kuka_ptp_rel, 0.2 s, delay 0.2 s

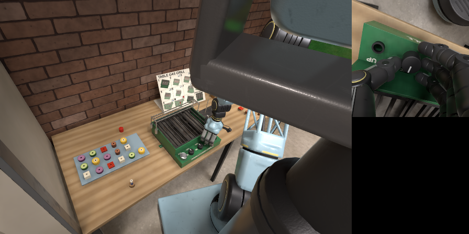R joints 32 42 13 120 -22 22 -132, 564 -190 82, -3 3 -100, -65 76 4, 31, tips 0 -27 176, 30 20 177, 0 28 179, -30 21 177. Torso joints 597. Base. Camera -72 294 947, 69 -26 -68, -27 -96 9

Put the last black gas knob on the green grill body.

PTP_REL {A1 -0.08, A2 0.19, A3 -0.10, A4 -0.04, A5 -0.08, A6 -0.16, A7 0.07}
GRIP(15.7)
